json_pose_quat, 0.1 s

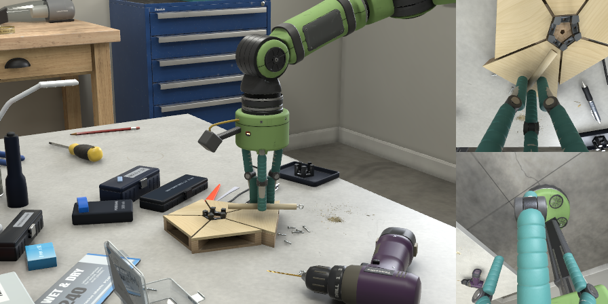R 408 -70 1075, 0 0 -100, 0 -100 0, 102. L 365 603 812, 0 0 -100, 89 45 0, 16. Camera -507 1159 1192, 84 -47 -28, -50 -87 -1
{"right": {"position": [0.408, -0.070, 1.075], "rotation": [0.000, -1.000, 0.000, 0.000], "gripper": 0.102}, "left": {"position": [0.365, 0.603, 0.812], "rotation": [0.000, 0.522, 0.853, 0.000], "gripper": 0.016}}

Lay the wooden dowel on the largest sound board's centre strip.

{"left": {"position": [0.366, 0.604, 0.803], "rotation": [0.000, 0.523, 0.852, 0.000], "gripper": 0.012}}
